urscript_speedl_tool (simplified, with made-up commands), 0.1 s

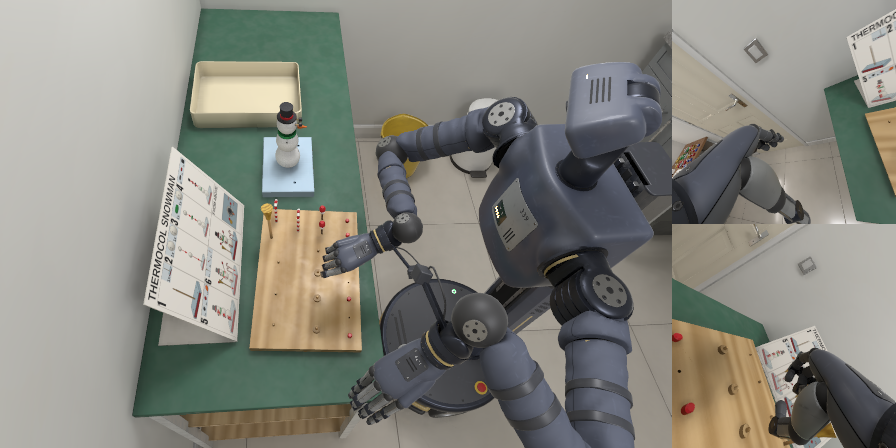R 57 964 485, -56 82 10, -69 -40 -60, 17, tips 17 25 106, 18 69 108, 6 44 74, -10 40 66, -22 39 59. L 138 741 170, 0 100 0, 88 0 48, 96, tips 15 12 123, 21 -106 124, 4 -106 125, -13 -107 122, -28 -104 102. Base. Camera 1090, 6 84 54, 100 -7 0

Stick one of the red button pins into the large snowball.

right: speedl(in_tool([0.198, 0.079, 0.009, 0.38, 0.02, -0.61]), a=5)
right: rq_move(210)
right: set_thumb([0.000, 0.000, 0.000])
right: set_index([0.000, 0.000, 0.000])
right: set_middle([0.000, 0.000, 0.000])
right: set_ring([0.000, 0.000, 0.000])
right: set_little([0.000, 0.000, 0.000])
left: speedl(in_tool([0.000, 0.000, 0.000, 0.00, 0.00, 0.00]), a=5)
left: rq_move(0)
left: set_thumb([0.000, 0.000, 0.000])
left: set_index([0.000, 0.000, 0.000])
left: set_middle([0.000, 0.000, 0.000])
left: set_ring([0.000, 0.000, 0.000])
left: set_little([0.000, 0.000, 0.000])
set_base([0.000, 0.000, 0.00])
